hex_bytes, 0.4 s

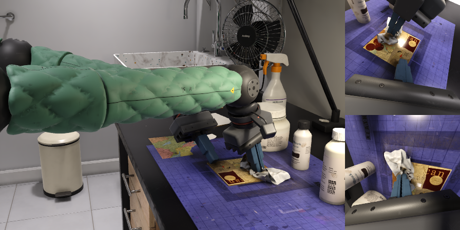R 194 361 811, 29 94 18, -78 34 -53, 2. L 96 363 864, 46 64 -62, -80 0 -59, 0. Camera 1144, 0 28 96, 100 1 0

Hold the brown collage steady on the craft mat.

7CD79182B800801802FFF7F97FE80B7FF800801FFF
